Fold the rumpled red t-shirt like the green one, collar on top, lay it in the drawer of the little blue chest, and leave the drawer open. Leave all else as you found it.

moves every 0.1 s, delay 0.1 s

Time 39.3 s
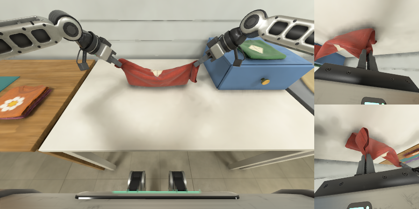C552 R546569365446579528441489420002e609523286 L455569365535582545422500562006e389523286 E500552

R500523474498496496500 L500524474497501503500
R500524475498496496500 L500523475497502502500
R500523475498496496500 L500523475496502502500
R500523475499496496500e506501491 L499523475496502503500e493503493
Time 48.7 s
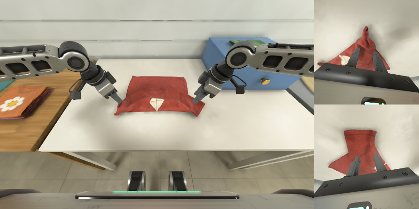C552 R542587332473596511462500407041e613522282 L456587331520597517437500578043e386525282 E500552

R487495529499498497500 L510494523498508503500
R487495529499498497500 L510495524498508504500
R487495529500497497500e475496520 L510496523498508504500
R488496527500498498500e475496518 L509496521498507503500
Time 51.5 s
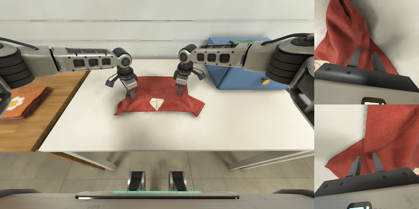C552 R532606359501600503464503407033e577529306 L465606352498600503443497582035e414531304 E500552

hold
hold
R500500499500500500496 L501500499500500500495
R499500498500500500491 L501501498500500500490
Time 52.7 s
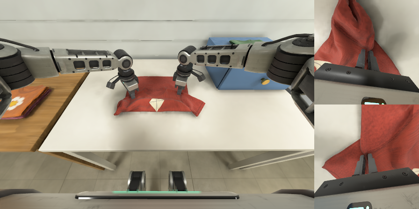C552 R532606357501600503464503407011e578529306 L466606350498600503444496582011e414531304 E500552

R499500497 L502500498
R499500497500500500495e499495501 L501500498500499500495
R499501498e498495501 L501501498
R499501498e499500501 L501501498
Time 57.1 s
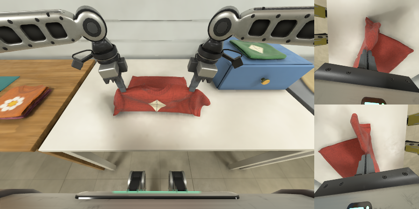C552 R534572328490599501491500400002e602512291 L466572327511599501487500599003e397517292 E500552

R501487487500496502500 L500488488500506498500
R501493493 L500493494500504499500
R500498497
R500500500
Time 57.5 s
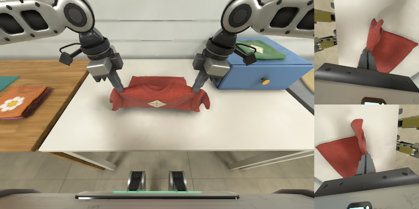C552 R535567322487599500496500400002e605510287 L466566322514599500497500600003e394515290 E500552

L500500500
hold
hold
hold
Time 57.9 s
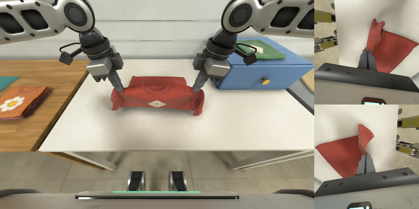C552 R535566322487599500496500400002e605510287 L466566322514599500497500600003e394515290 E500552

hold
hold
R500500500500499500500
hold
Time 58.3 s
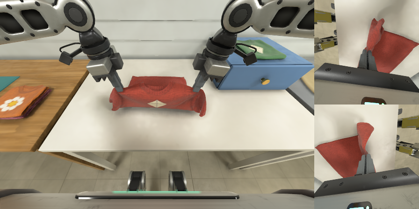C552 R535567322487599500496500400002e605510287 L466566322514599500497500600003e394515290 E500552

hold
hold
hold
hold
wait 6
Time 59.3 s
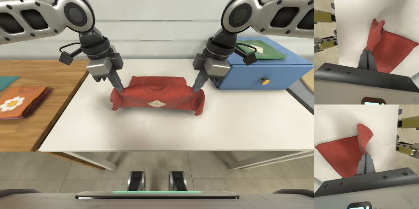C552 R535567322487599500497500400002e605510287 L466566322514599500497500600003e394515290 E500552

hold
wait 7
R500500499 L500501499
R500503496500498500500 L500503496500502500500
R500507492500497501500 L500507492500504499500
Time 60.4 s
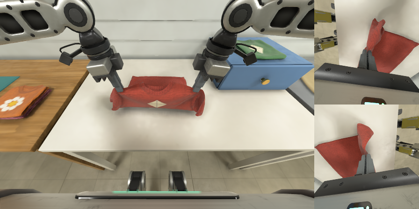C552 R535567321487599500497500400002e605510287 L466566322514599500497500600003e394515290 E500552

R500510488500495501500 L500510489500505499500
R501511486500494501500 L499511486500506499500e493502494
R501513485500493501500 L499512484500507499500
R500514483500492501500 L500514483500508499500
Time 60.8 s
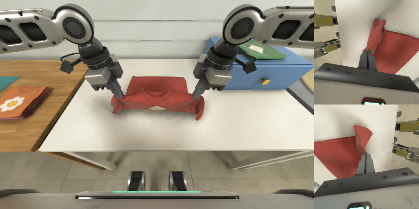C552 R535571316485599499505500400002e608512285 L466571317515599499506500600003e392517288 E500552

R500515482500492501500 L500515482500508499500
R500515483499492501500 L500515482499508499500
R500515483499493501500 L499515484499507499500
R500516485500494501500e503504497 L500516485500506499500
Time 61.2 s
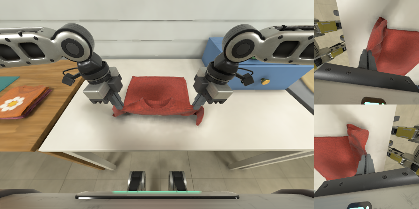C552 R535578309484599497517499401002e610516284 L466577309516599497517500598003e390520286 E500552

R500516487500495500500 L500516486500505500500
R500516488500495500500 L500517488500504500500
R501518489500496500500 L500518490500504500500
R500518489500496500500 L500518489500504500500
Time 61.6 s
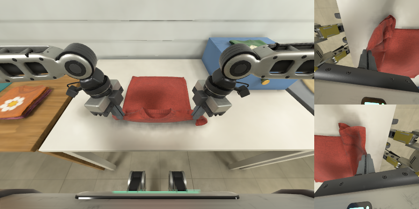C552 R535585303484599496524500403002e611518283 L466585303517598496524500597003e388523285 E500552

R500519489500496500500 L500518489500504500500
R500519490500497500500 L499519490500504500500
R500518491500497500500 L500518491500503500500
R500517491500497500500 L500517491500503500500
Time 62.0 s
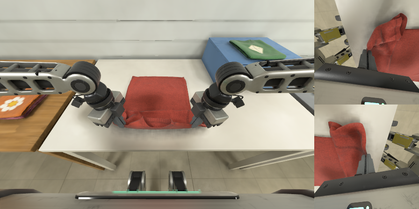C552 R535593299484599495529500404002e612522283 L466593299517598495530500595003e388527284 E500552

R500516491 L500516491500502501500
R500515491501500499500 L500515491e502503502
R501514492501500498500e496503504 L500514491501500502500
R500513492500500498500 L500513492
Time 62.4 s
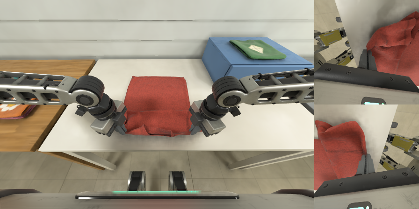C552 R535600294485599495531500405002e611526283 L466600295515599495532500595003e388530285 E500552

R500511493500500498500 L500512493500500501500
R500509494 L500509495500500501500
R500505497 L500505497
hold
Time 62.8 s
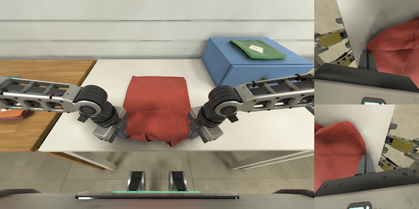C552 R535604292487599495531500405002e610527285 L466604292513599495532500595003e389532286 E500552

hold
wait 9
R500500498 L500500498
R500500496 L500500496
R501500494 L499500494
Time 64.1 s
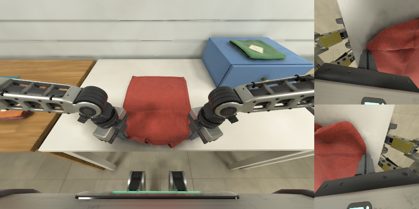C552 R535604291487599495531500405002e610528285 L466604292513599496532500595003e389532286 E500552

R501500493 L499500493
R501500492 L499500492
R501500492 L499499492
R501500492 L500499492
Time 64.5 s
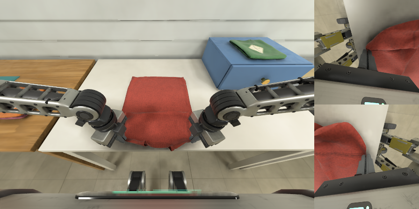C552 R535604288487599495531500405002e611528284 L466604289513599496532500595003e389533285 E500552

R500500493 L500500493
R500500494 L500500493
R500500495 L499500495
hold
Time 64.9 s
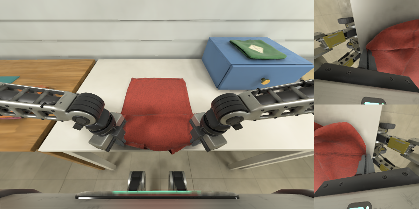C552 R535604285487599495531500405002e611528284 L466604286513599495532500595003e388533284 E500552

L500500499
hold
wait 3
R500500500500500500510 L500500500500500500510
hold
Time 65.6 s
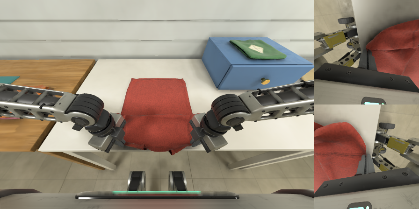C552 R535604285487599495531500405002e611529284 L465604285513599495532500595003e388533284 E500552

hold
hold
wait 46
R500500500500500500512 L500500500500500500512
hold
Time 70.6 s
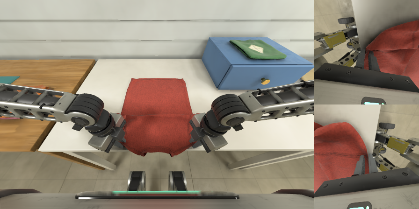C552 R535604285487599495531500405012e611529284 L465604285513599495532500595013e388533284 E500552

hold
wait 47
R501497500500500500503 L500498500500500500503
R502492500500501500500 L499493500500499500500
R502488500500502500503 L498488500500498500506
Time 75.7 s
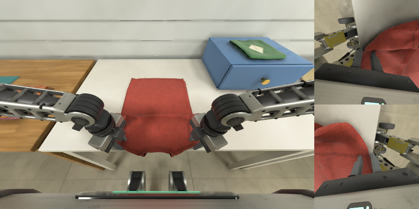C552 R535604285487599495531500405027e611528283 L465604285513599495532500595025e388533284 E500552

R502484500500503500500 L497484500500497500500
R503482500500503500504 L496482501500496500504
R504483501500503500500 L496482501500496500500
R505484503500505500500 L495484503500495500500
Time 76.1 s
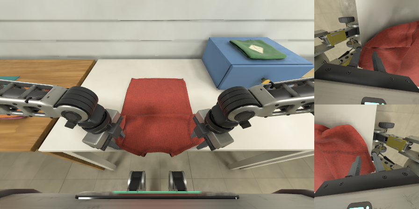C552 R537597285487599496527500404034e613525281 L464597285514599496527500596035e386530282 E500552

R508486505500508499500 L492487505500492501500
R511488508500511499504 L489488508500490501504
R514489511500513499500 L486489511500488501500
R516489514500514499500 L484489514500485501500
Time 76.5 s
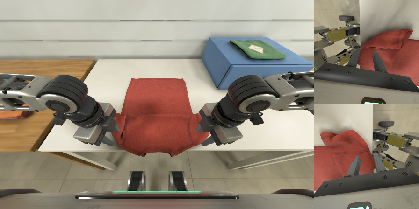C552 R540591287487599498516500401038e617523276 L461591287513599498517500599039e383527278 E500552

R517489515500516499500 L483489515499484501500
R518489516500517499504e507494485 L482489516499484501504
R519490517499517499500 L482489517500483501500
R519490518500517499500 L481490518500483501500
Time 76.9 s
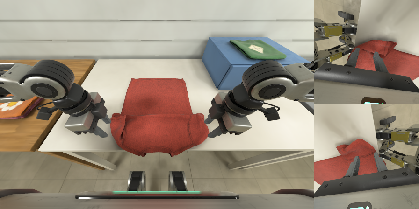C552 R547586293488599500492499400042e621521269 L454586294512599500493501600043e379525271 E500552

R519490518500517499500 L481491518500483501500
R518491517500517498504 L482491518500483502504
R517491517500516498500 L483491517500484502500
R517492516500515499500 L484492516500485501500
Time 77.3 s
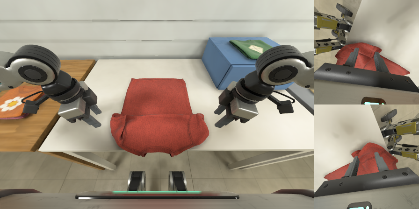C552 R556582301490599503467499406046e623520264 L445582302510599503468501595047e376524267 E500552

R515493514500514499500 L484493514500486501500
R513494512500512499504 L487493512500488501504
R511494510500510499500 L489494510500490501500
R508496507500507500500 L492496507500493500500e500496498
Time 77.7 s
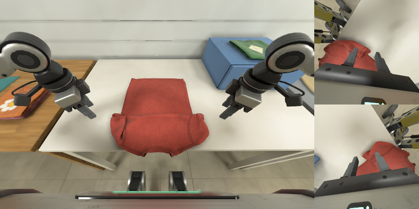C552 R562579307492600504448500415050e624520262 L439579308508600504449500586051e375524264 E500552

R504498504500503500500 L496498503500497500500
hold
hold
hold
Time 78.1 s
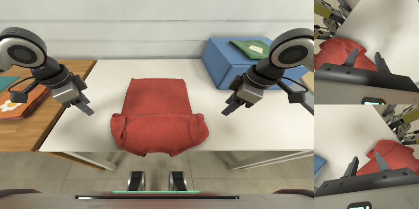C552 R564578309493600504442500418050e624520261 L437578310507600505443500582051e375523264 E500552

hold
L501500501
R499500500 B499500502
R498500501 L502500501 B499500504
R497500501500499500500 L502500501 B500500507
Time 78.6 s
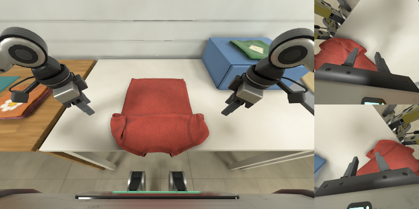C552 R564578309493600504443500418050e624520261 L437578310507600505443500582051e375523264 E500552

R497500502 L503500502500501500500 B501500509
R497500503500499500500 L504500503500502500500 B500500511
R497500503500499500500 L505500504500502500500 B500500513
R497500502500499500500 L506500505500502500500 B500500516
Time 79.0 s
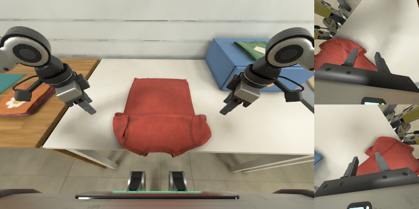C552 R563578310493600504444500417050e624520262 L439578311507600505445500583051e376522266 E500552

R497500502500499500500 L508500506500502500500 B500500517
R498500502 L509500506500503500500 B500500518
R498500501500499500500 L510500506500503500500 B500500520
R498500501 L511501507500504500500 B500500522
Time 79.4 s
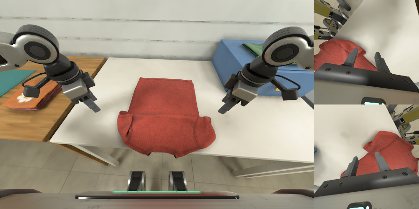C552 R562578311493600504445500417050e623519264 L442578314507600504448500585051e378522271 E500552

R498500501 L512501507500504500500 B500500522
R498500501 L513500507500504500500 B500500522
L514499508500504500500 B500500523
R499500501500499500500 L515500508500505500500 B500500524
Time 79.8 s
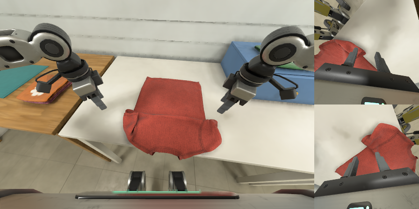C552 R561578311493600504445500416050e623519265 L448578317508600504453500588051e382522277 E500552

L515500508500505500500 B500500524
L515500508501504500500e512495514 B500500523
L516500508501504500500 B500500522
L516499507500505500500 B500500522
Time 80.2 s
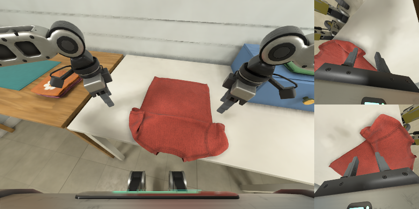C552 R561578312493600504446500416050e623519265 L454577320508600504459500591051e387520283 E500552

R501500499 L515500506500505500500 B500500521
R502500499500501500500 L514500506500504500500 B500500520
R502500499 L514500506500504499500 B500500518
R502500499 L514500505500504499500 B500500516
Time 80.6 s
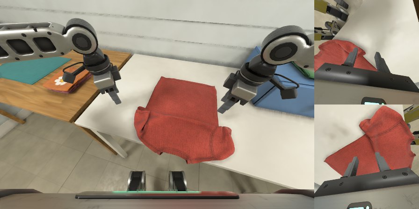C552 R561578311493600504445500416050e623519265 L461577323508600503466500594051e392519289 E500552

R502500498500501500500 L513500504500503500500 B500500515
R502500498 L512500504500503500500 B500500513
R502500498 L510500504500503500500 B500500511
R503500498500501500500 L509500503500503500500 B500500508
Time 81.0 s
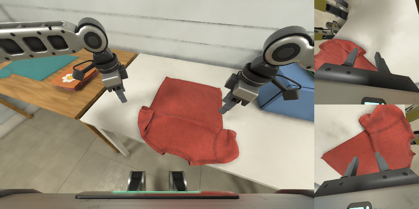C552 R562578311493600504445500417050e623519264 L466577325508600502471500596051e396519293 E500552

R503500498 L508500502 B500500506
R503500498500501500500 L506500502500501500500 B500500504
R503500498 L505500501500501500500
R503500498500501500500 L504500501500502500500
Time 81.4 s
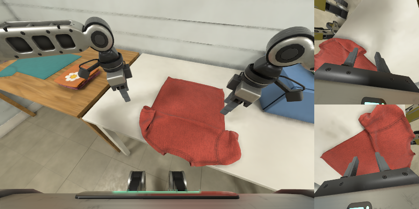C552 R563578310493600504443500418050e624520263 L470577326508600502473500596051e399519295 E500552

R503500498 L503500501
R502500499
hold
hold
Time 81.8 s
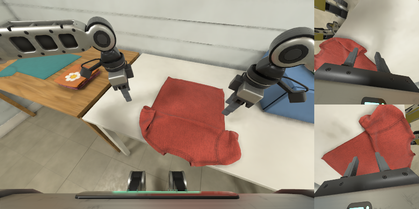C552 R564578309493600504443500418050e624520261 L471577326508600502475500597051e400519295 E500552

R496501506501503500500 L501502500500497500500
R493503512502506501500 L503503499500494500500
R490504517502507501500 L504505498500491500500
R489504519502508501500 L505506498501490499497
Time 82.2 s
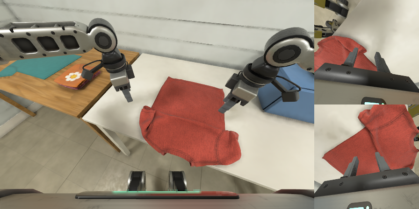C552 R562579313493600507438501421050e623520264 L471578326508600502469500595051e401520296 E500552

R487505522503510501500 L505507498501488499500
R486506524504511501497 L505507498500487499500
R485506526504512501500 L506508498500486500500
R484506528504513501500 L506508498501485500500
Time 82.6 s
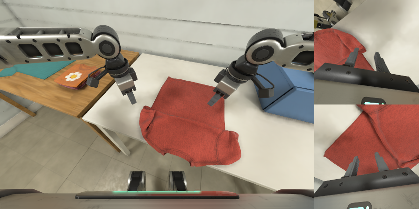C552 R557581322493599512427503432047e619520272 L474581325509600505452500588048e401521296 E500552

R483506529504514501500e481497525 L507509498501484499500
R482506531505514502500e480496524 L507509497501484499500
R481507532505515502500e479500524 L507509497501484499500
R481507532505515501500 L507508498501484499500
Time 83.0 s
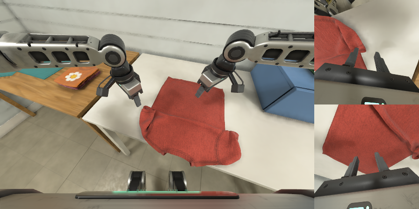C552 R549584336494598519414505449047e612519283 L477585324508599508432499574048e404522298 E500552

R481507534505515501500 L506509498500484499500
R481507534505515502500 L506509497500485499497
R480508534505516502500 L506508497501486500500
R480507534505516501500 L506507498501486500500e506500504
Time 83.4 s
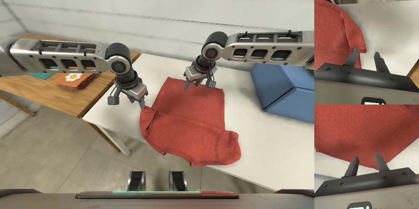C552 R541587350498596527405506471047e601521293 L479589323507599511417500556045e406524299 E500552

R481507533505515501500 L505507498500487499500e505500503
R482507533505515502500 L504506499500489499500
R482507532505515502500e467505516 L503505499500491500500
R483506531505514501500 L503503499501493500500
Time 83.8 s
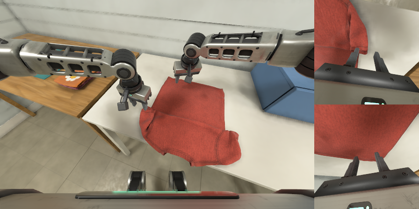C552 R532590365503594533400505495047e588523302 L481592322505599512408500540045e409525301 E500552

R484506529505514501500 L502502499501496500500
R484506528504513501497
R485505526504512501500
R486505524504511501500
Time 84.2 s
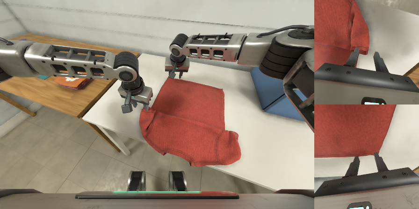C552 R525593378509592537401504515044e572527307 L482593322504599514406500535045e410525302 E500552

R488505522504510501500
R489505520503509501500
R490503517503508501500
R492502513503506501500
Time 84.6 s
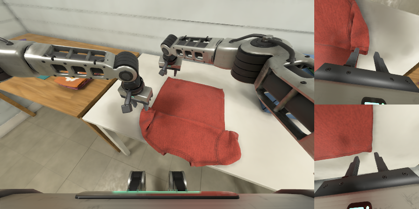C552 R520595387514591540405501530044e558531309 L482593322504599513406500535045e410525302 E500552

R496501508502503500500
hold
hold
R500500500500500500500
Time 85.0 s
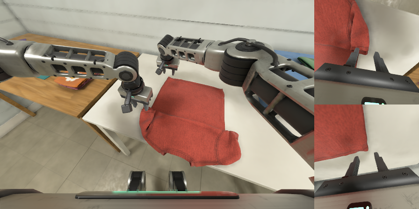C552 R518596390515590541406500534044e551533309 L482593322505599513406500535045e410525302 E500552

hold
hold
R500504500 L499505499498499500497
R500508499500500500497 L499510498497498500496
R500512499 L499514497497497501500
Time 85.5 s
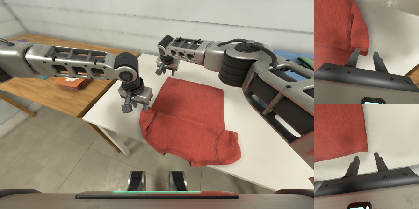C552 R518597390515590541406500534043e550534309 L482594321504599512406500534041e410526302 E500552

R500513499 L499515497497496501500
R500513499 L499516497497496501500
R499512500 L499515497497497501500
R500509500 L500511498499499501497
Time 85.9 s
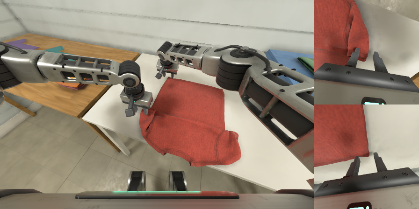C552 R518602389515590541406500534041e550537308 L481601320502600507404500529041e411530302 E500552

R500507500 L500508500500500500500
R500505500 L500506500
R500505500 L500505500
R500504500 L500504500
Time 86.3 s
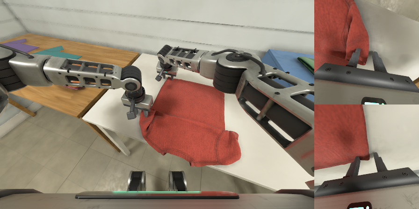C552 R518605389515590541406500534041e548539308 L481604320502600507404500528038e412532302 E500552

R500503500 L500504500
hold
hold
hold
